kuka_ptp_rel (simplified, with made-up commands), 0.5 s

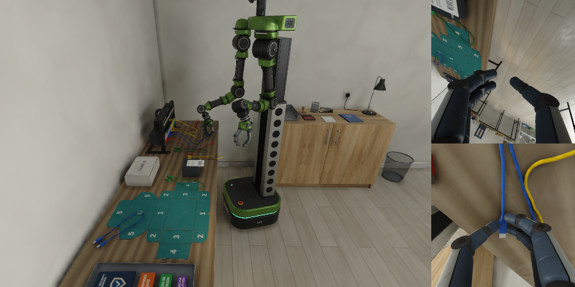R joints 0 -3 77 23 -103 44, 360 -193 810, -1 -8 -100, 72 -69 5, 8, tips 0 -14 145, 12 10 146, -12 11 147. L joints 33 -23 128 -28 -111 -35, 282 428 1020, 33 34 -88, -94 6 -33, 22, tips 0 20 146, 12 -19 147, -12 -19 147. Torso joints 805. Base. Camera 734 1659 1706, -20 -86 -46, -97 23 -1

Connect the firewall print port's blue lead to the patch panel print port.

R: PTP_REL {A1 -3.19, A2 -10.01, A3 24.73, A4 -10.37, A5 -5.47, A6 -18.55}
R: GRIP(0.0)
L: PTP_REL {A1 -0.06, A2 0.03, A3 -0.03, A4 -0.01, A5 -0.04, A6 0.04}
L: GRIP(21.8)
